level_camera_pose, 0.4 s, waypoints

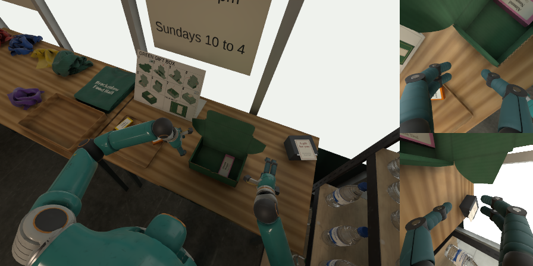R 284 733 320, 32 51 80, 20 -86 47, 53, tips 0 -36 145, 12 35 147, -12 34 146. L -68 771 456, 22 94 27, 26 21 -94, 55, tips 0 37 146, 12 -36 147, -12 -36 147. Base. Camera 904, 1 83 56, 100 -2 0
R571683330532551580520414547053t500500500i500500500m500500500 L483693364522594527526521406055t500500500i500500500m500500500 B500500500

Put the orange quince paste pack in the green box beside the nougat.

Ri500500499 L467693374522595522484526405056i500501500
